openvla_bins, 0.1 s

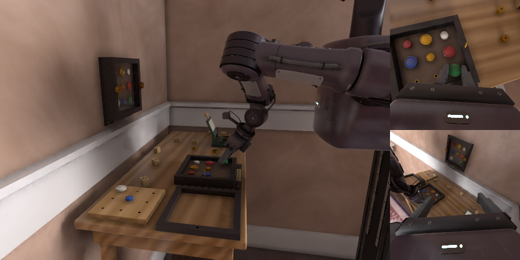R 236 -245 1102, -87 43 -24, -45 -51 73, 110. L 110 108 955, -46 74 48, 52 -21 83, 30. Base. Camera 383, 0 -97 -25

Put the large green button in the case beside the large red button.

128 128 128 128 128 128 255 128 129 128 128 128 128 3 128 128 128
